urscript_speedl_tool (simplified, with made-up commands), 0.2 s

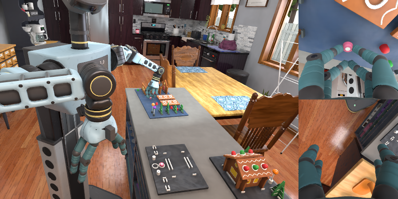R -102 363 371, 0 100 0, 66 0 75, 112, tips 19 -66 131, 19 66 131, -19 66 131, -19 -66 131. L 50 610 1325, -25 94 -23, 66 0 -75, 15, tips 19 15 131, 19 -17 131, -19 -6 130, -19 6 130. Base. Camera 653, 3 43 90, 100 -8 0

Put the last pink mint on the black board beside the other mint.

right: speedl(in_tool([0.000, 0.000, 0.000, 0.01, -0.01, 0.00]), a=5)
right: rq_move(0)
right: set_thumb([0.000, 0.000, 0.000])
right: set_index([0.000, 0.000, 0.000])
right: set_middle([0.000, 0.000, 0.000])
right: set_ring([0.000, 0.000, 0.000])
left: speedl(in_tool([-0.087, 0.017, -0.192, 0.00, 0.00, 0.00]), a=5)
left: rq_move(254)
left: set_thumb([0.000, -0.009, -0.001])
left: set_index([0.000, 0.005, -0.002])
left: set_middle([0.000, 0.007, -0.002])
left: set_ring([0.000, -0.007, -0.002])
set_base([0.000, 0.000, 0.00])
